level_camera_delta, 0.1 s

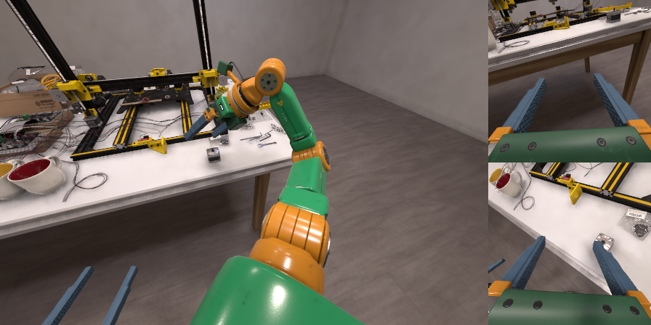R -110 248 373, -70 69 21, 60 39 70, 80. L -285 409 88, -4 20 98, 100 7 3, 80. Camera 392, 0 69 73, 100 0 0

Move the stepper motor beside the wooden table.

R503512507498511487500 L509493533497500499500
